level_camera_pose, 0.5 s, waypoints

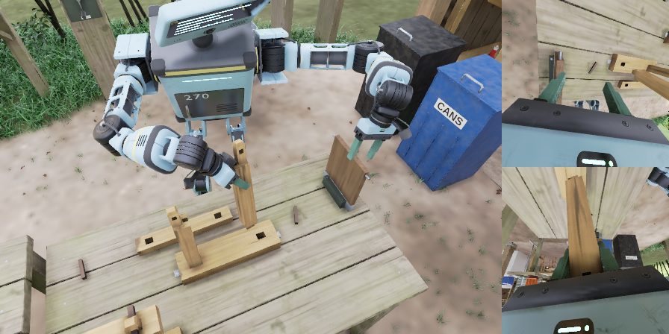R -39 735 545, 55 81 20, -54 16 83, 45. L 338 742 646, -24 94 -23, -90 -31 -31, 71. Base. Camera 1071, -1 78 63, 100 1 0
R490684386555581520446516583045 L585685411476594477410469469071 B500500500

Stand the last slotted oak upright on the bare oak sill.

R493690386554582521462501592035
